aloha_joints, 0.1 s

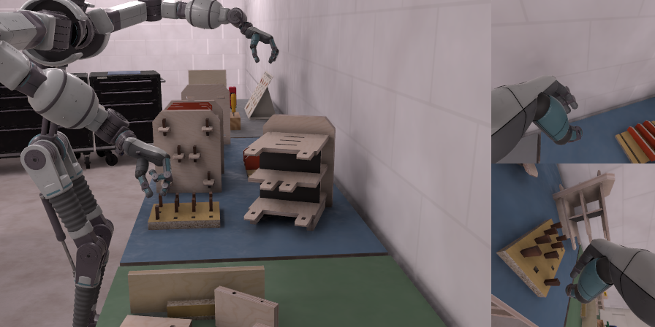R joints 91 101 -124 130 -11 -62 65, 390 -618 109, 9 -66 -75, 99 2 11, 6, tips 22 39 153, 23 77 155, 9 54 93. L joints 129 60 -122 86 117 -38 22, 811 356 416, -1 -47 -88, -100 2 -1, 42, tips 21 -27 153, 34 -89 154, 9 -89 154. Torso joints 541. Base. Camera 549 -2011 565, 7 96 -26, 100 -8 -1
[2.251, 1.041, -2.127, 1.494, 2.046, -0.662, 0.386, 0.35, 0.021, -0.027, 0.153, 0.034, -0.089, 0.154, 0.009, -0.089, 0.154, 1.584, 1.760, -2.168, 2.272, -0.195, -1.084, 1.141, 0.05, 0.022, 0.039, 0.153, 0.023, 0.077, 0.155, 0.009, 0.054, 0.093, 0.541, 0.000, 0.000, 0.000]

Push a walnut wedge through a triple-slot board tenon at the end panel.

[2.242, 1.039, -2.128, 1.490, 2.050, -0.660, 0.382, 0.35, 0.021, -0.027, 0.153, 0.034, -0.089, 0.154, 0.010, -0.089, 0.155, 1.531, 1.738, -2.146, 2.251, -0.202, -1.086, 1.259, 0.05, 0.022, 0.039, 0.153, 0.024, 0.077, 0.155, 0.009, 0.054, 0.093, 0.543, 0.000, 0.000, 0.000]
